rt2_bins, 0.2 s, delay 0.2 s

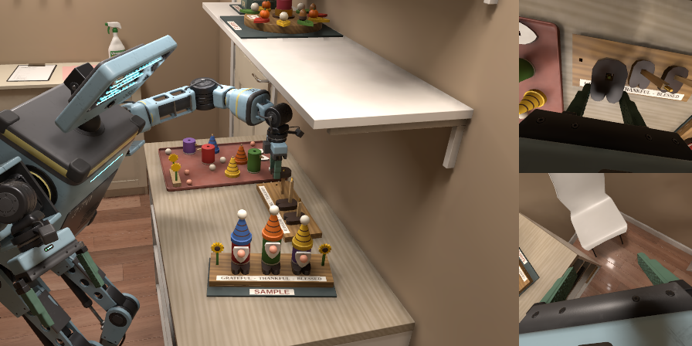R 367 -471 267, 55 -14 -82, -25 -97 0, 110. L 556 423 114, 1 0 -100, 44 -90 0, 51. Base. Camera 840 -1062 920, -20 86 -48, 97 25 5

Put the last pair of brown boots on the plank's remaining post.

0 128 128 128 128 128 128 0 128 128 111 128 128 128 157 128 128 128
